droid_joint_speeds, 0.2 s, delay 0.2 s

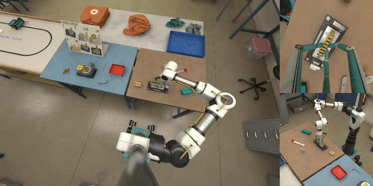R joints 107 38 -102 111 100 -75 71, 570 -74 890, -2 14 -99, 100 -1 -2, 15, tips 0 -18 199, 10 6 198, -10 7 198. Torso joints 283. Base. Camera 113 6 1782, 35 8 -93, 22 -97 0

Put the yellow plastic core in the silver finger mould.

[0.00, 0.00, 0.00, 0.00, 0.00, 0.00, 0.00, 0.85, 0.000, -0.011, -0.005, 0.013, 0.006, 0.000, -0.014, 0.006, 0.000, 0.000, 0.000, 0.000, 0.00]
